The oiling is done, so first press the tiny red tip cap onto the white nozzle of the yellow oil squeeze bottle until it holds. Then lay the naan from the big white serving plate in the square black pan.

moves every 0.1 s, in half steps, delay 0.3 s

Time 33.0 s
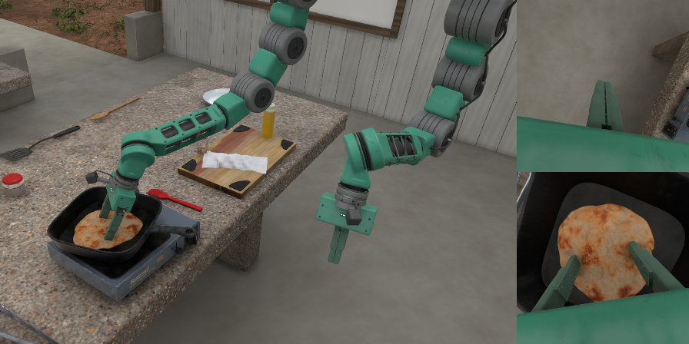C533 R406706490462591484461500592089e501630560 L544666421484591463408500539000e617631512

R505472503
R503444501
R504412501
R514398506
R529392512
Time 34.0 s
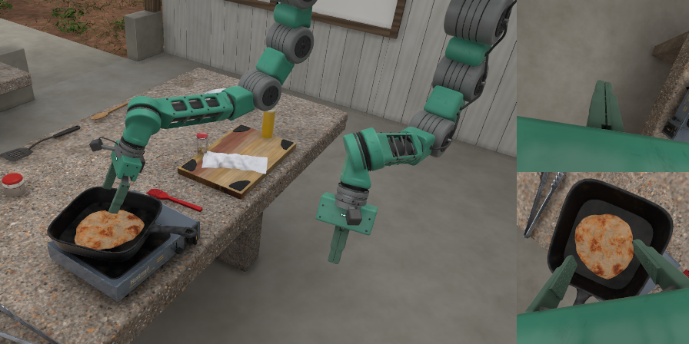C533 R412681493462591484461500592100e507630565 L545666421484591463408500539000e617631512

hold
hold
L500500500500500500540
L500500500500500500540
L500500500500500500540
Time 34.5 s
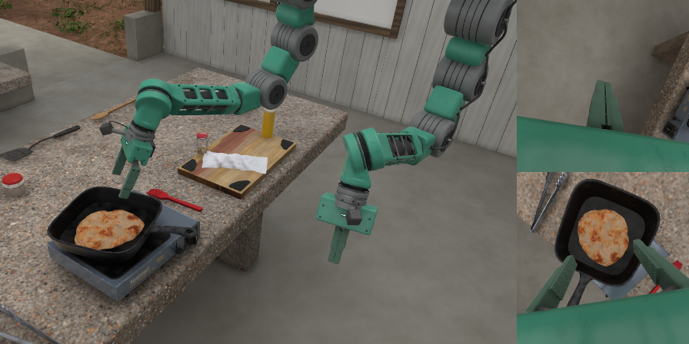C533 R417673495462591484461500592100e511630568 L545666421484591463408500539000e617631512

L500500500500500500540
L500500500500500500540
L500500500500500500540
L500500500500500500540
L500500500500500500540
L500500500500500500540
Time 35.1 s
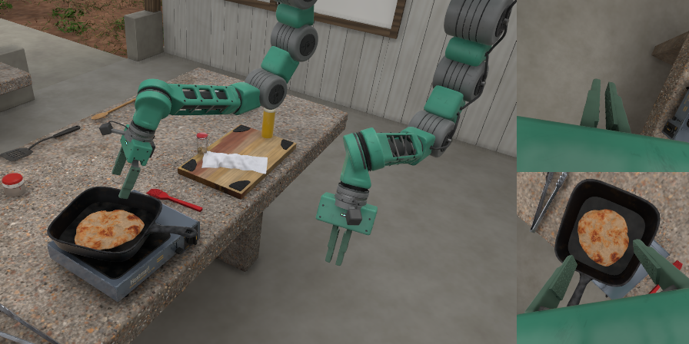C533 R417673495462591484461500592100e511630568 L545666421484591463408500539015e617631512

L500500500500500500540
L500500500500500500540
L500500500500500500540
L500500500500500500535
hold
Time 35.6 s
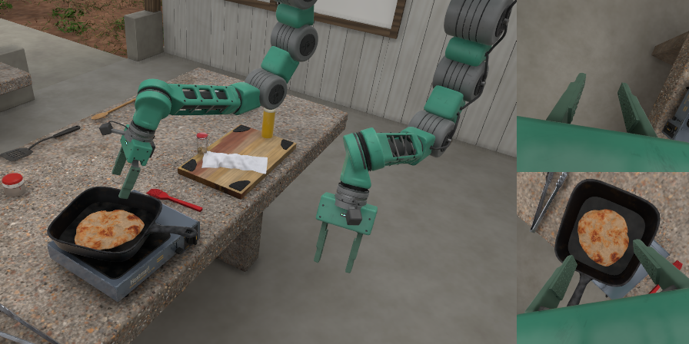C533 R417673495462591484461500592100e511630568 L545666421484591463408500539055e617631512

hold
hold
hold
hold
hold
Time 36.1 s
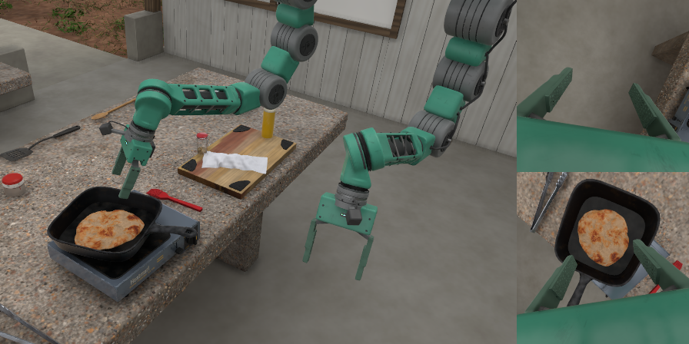C533 R417673495462591484461500592100e511630568 L545666421484591463408500539104e617631512

hold
hold
hold
hold
hold
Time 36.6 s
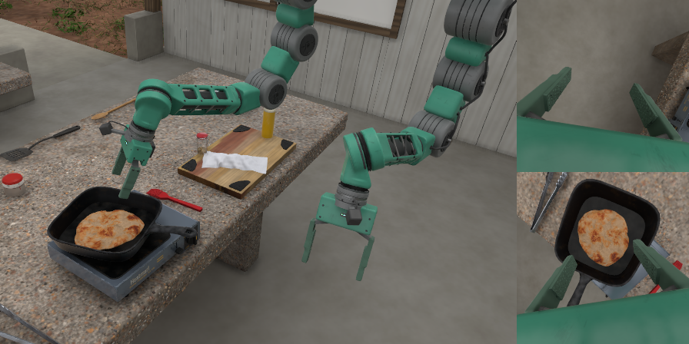C533 R417673495462591484461500592100e511630568 L545666421484591463408500539104e617631512

hold
hold
hold
hold
hold
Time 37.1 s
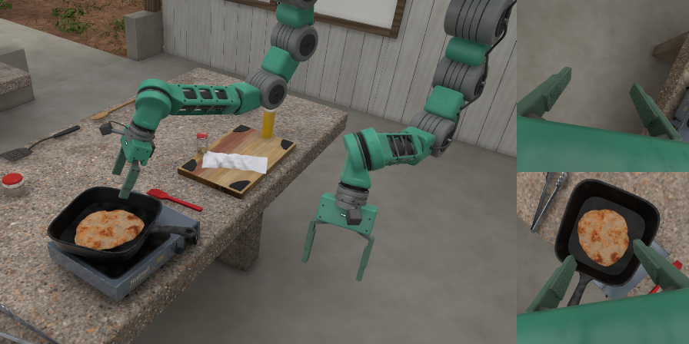C533 R417673495462591484461500592100e511630568 L545666421484591463408500539104e617631512

done
